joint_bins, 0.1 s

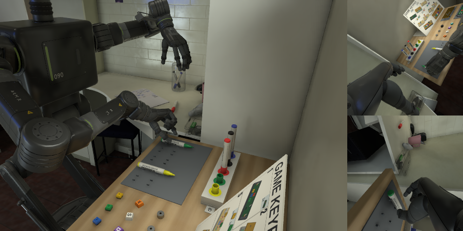R joints 67 14 -95 109 17 -51 7, 410 138 37, 67 7 -74, -6 100 4, 22, tips 15 21 125, 15 72 125, 6 44 74, -10 41 66, -21 39 60. L joints 110 86 -81 136 93 -74 28, 336 274 266, 0 -1 -100, -91 42 -1, 96, tips 15 12 123, 21 -106 124, 4 -106 125, -13 -107 122, -28 -104 102. Torso joints 293. Base. Camera 778 -550 513, -42 79 -45, 88 47 1

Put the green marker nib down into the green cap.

127 128 128 127 127 129 128 57 128 129 128 129 127 127 128 128 128 128 128 128 128 128 128 128 128 128 128 128 128 128 255 128 128 128 128 128 128 128 128 128 128 128 128 128 128 128 128 128 128 128
